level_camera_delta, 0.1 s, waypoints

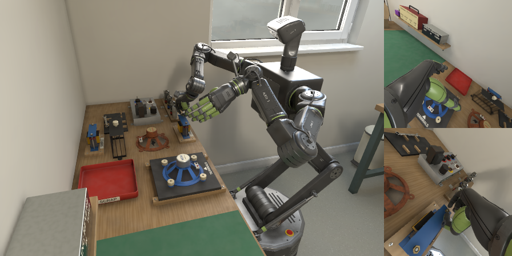R -42 607 1219, 0 100 1, -58 -1 81, 7, tips 17 31 106, 18 63 108, 6 43 74, -10 40 66, -21 39 59. L 22 376 836, -77 56 31, 36 -1 93, 96, tips 15 12 123, 21 -106 124, 4 -106 125, -13 -107 122, -28 -104 102. Base. Camera 698, 1 49 87, 100 -2 0

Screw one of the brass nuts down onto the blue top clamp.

R500500500500481500500t500500500i500500500m500500499r500500499l500500500 L501500501500500500500 B501500500
